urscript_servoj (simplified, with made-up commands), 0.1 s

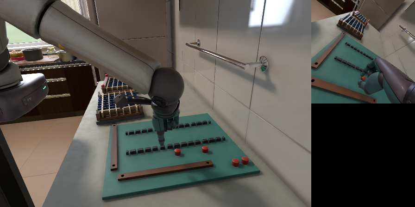R joints 51 67 37 72 2 62 -112, 552 -163 107, 0 2 -100, 14 99 2, 3, tips 15 33 123, 16 59 124, 6 44 71, -10 40 63, -20 36 59. Torso joints 740. Base. Camera 490 -651 437, 10 91 -40, 99 -13 -6
servoj([0.8875, 1.1678, 0.6512, 1.2498, 0.0295, 1.0895, -1.9578])
rq_move(246)
set_thumb([0.015, 0.033, 0.123])
set_index([0.016, 0.059, 0.124])
set_middle([0.006, 0.044, 0.071])
set_ring([-0.010, 0.040, 0.063])
set_little([-0.020, 0.036, 0.059])
set_torso([0.740])
set_base([0.000, 0.000, 0.0000])

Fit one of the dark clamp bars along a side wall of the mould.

servoj([0.8773, 1.2273, 0.6380, 1.1826, 0.0056, 1.1252, -2.0013])
rq_move(180)
set_thumb([0.015, 0.017, 0.124])
set_index([0.015, 0.077, 0.125])
set_middle([0.006, 0.045, 0.072])
set_ring([-0.010, 0.040, 0.064])
set_little([-0.020, 0.038, 0.058])
